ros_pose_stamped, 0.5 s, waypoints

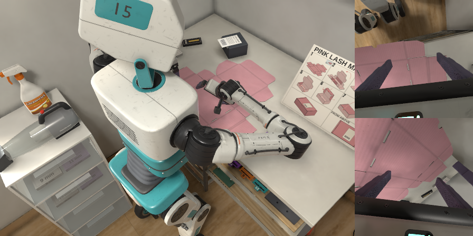R 413 59 94, 26 61 -75, -38 77 51, 128. L 345 266 101, 0 -3 -100, 17 99 -3, 128. Base. Camera -260 -551 1081, 37 50 -78, 72 -69 -9
right_pose: {position: {x: 0.4134, y: 0.0591, z: 0.0944}, orientation: {x: -0.147, y: 0.923, z: 0.303, w: 0.187}}
right_gripper: {position: 0.1280}
left_pose: {position: {x: 0.3453, y: 0.2657, z: 0.1005}, orientation: {x: -0.083, y: -0.996, z: 0.016, w: 0.000}}
left_gripper: {position: 0.1280}
base: {forward: 0.0000, left: 0.0000, turn_left: 0.000}

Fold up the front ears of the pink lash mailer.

right_pose: {position: {x: 0.3241, y: -0.0003, z: 0.0904}, orientation: {x: 0.028, y: 0.992, z: 0.119, w: 0.024}}
left_pose: {position: {x: 0.3452, y: 0.2656, z: 0.1008}, orientation: {x: -0.083, y: -0.996, z: 0.016, w: 0.000}}
